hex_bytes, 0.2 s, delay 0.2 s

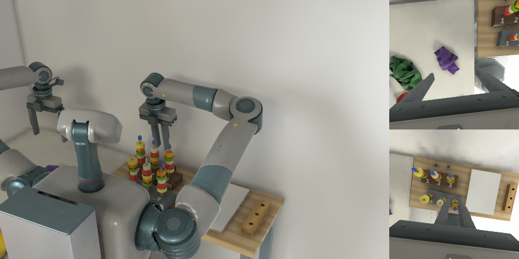R -114 846 1400, 8 99 15, 89 0 -45, 26. L -557 860 1491, 0 100 0, 92 0 -40, 128. Base. Camera 1090, 0 49 87, 100 -1 0

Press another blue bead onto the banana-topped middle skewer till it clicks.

9F27508F97F67F581DCC4800800800800800800000800800800
